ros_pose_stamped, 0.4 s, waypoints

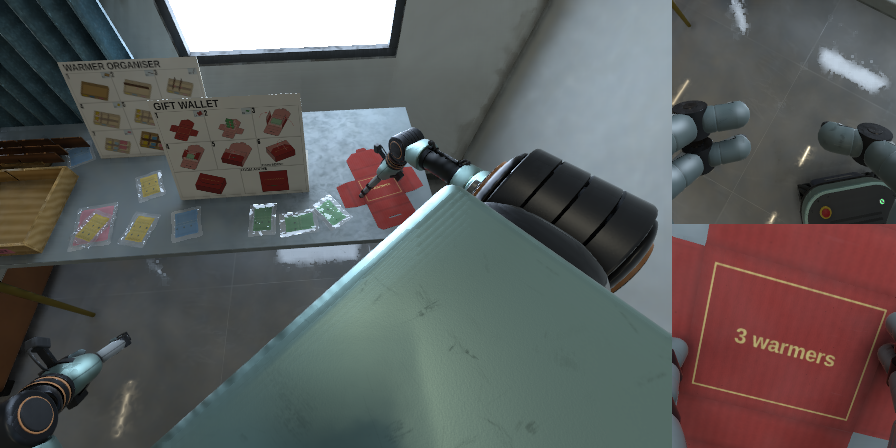R 438 -555 797, 27 -5 -96, -10 -100 2, 126, tips 0 -75 145, 12 74 147, -12 73 147. L 468 253 934, 56 -12 -82, -21 -98 0, 40, tips 0 29 130, 12 -28 131, -12 -28 131. Base. Camera 101 -46 1548, 37 -34 -87, -68 -74 0
right_pose: {position: {x: 0.4383, y: -0.5547, z: 0.7974}, orientation: {x: 0.989, y: -0.046, z: 0.138, w: 0.018}}
right_gripper: {position: 0.1261}
right_thumb: {thumb_x: 0.0000, thumb_y: -0.0747, thumb_z: 0.1454}
right_index: {index_x: 0.0115, index_y: 0.0738, index_z: 0.1467}
right_middle: {middle_x: -0.0115, middle_y: 0.0727, middle_z: 0.1468}
left_pose: {position: {x: 0.4678, y: 0.2527, z: 0.9342}, orientation: {x: 0.948, y: -0.100, z: 0.300, w: 0.030}}
left_gripper: {position: 0.0399}
left_thumb: {thumb_x: 0.0000, thumb_y: 0.0292, thumb_z: 0.1298}
left_index: {index_x: 0.0115, index_y: -0.0278, index_z: 0.1305}
left_middle: {middle_x: -0.0115, middle_y: -0.0278, middle_z: 0.1305}
base: {forward: 0.0000, left: 0.0000, turn_left: 0.000}

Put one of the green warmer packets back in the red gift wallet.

right_pose: {position: {x: 0.4375, y: -0.5536, z: 0.8013}, orientation: {x: 0.989, y: -0.042, z: 0.140, w: 0.014}}
right_thumb: {thumb_x: 0.0000, thumb_y: -0.0741, thumb_z: 0.1458}
right_index: {index_x: 0.0115, index_y: 0.0737, index_z: 0.1469}
right_middle: {middle_x: -0.0115, middle_y: 0.0682, middle_z: 0.1484}
left_pose: {position: {x: 0.4679, y: 0.2525, z: 0.9343}, orientation: {x: 0.948, y: -0.100, z: 0.300, w: 0.031}}
left_gripper: {position: 0.0401}
left_thumb: {thumb_x: 0.0000, thumb_y: 0.0291, thumb_z: 0.1298}
left_index: {index_x: 0.0115, index_y: -0.0283, index_z: 0.1307}
left_middle: {middle_x: -0.0115, middle_y: -0.0283, middle_z: 0.1307}
base: {forward: 0.0000, left: 0.0001, turn_left: 0.000}
